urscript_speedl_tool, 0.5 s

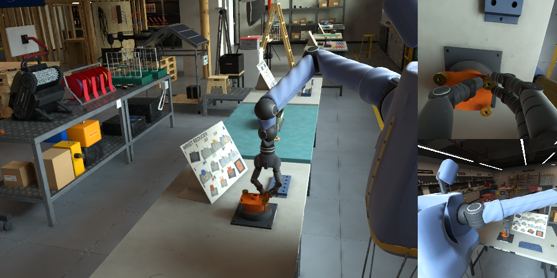R 212 769 1470, -1 100 0, 96 1 -27, 14, tips 0 -20 176, 15 16 177, -15 18 178. Base. Camera 871, -2 33 94, 100 5 0

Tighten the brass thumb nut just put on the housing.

speedl(in_tool([0.004, 0.002, 0.000, 0.00, 0.01, 1.75]), a=5)
rq_move(255)
set_thumb([0.000, 0.000, 0.000])
set_index([0.000, 0.000, 0.000])
set_middle([0.000, 0.000, 0.000])
set_base([0.000, 0.000, 0.000])
